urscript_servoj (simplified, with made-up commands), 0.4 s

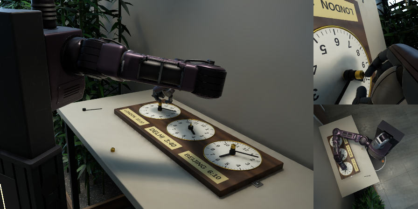R joints 63 76 -74 120 92 -43 -55, 435 -206 60, 40 -4 -92, 8 100 0, 9, tips 15 24 91, 15 55 92, 5 36 62, -8 34 55, -18 33 50. Torso joints 640. Base. Camera -567 -667 474, 84 41 -36, 45 -89 3
servoj([1.0954, 1.3284, -1.2928, 2.1026, 1.6112, -0.7510, -0.9685])
rq_move(225)
set_thumb([0.015, 0.024, 0.091])
set_index([0.015, 0.055, 0.092])
set_middle([0.005, 0.036, 0.062])
set_ring([-0.008, 0.034, 0.055])
set_little([-0.018, 0.033, 0.050])
set_torso([0.640])
set_base([0.000, 0.000, 0.0000])

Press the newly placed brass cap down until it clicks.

servoj([1.0658, 1.3210, -1.3062, 2.0869, 1.5964, -0.7193, -0.9862])
set_index([0.014, 0.056, 0.092])
set_ring([-0.008, 0.033, 0.055])
set_base([0.000, 0.000, 0.0002])
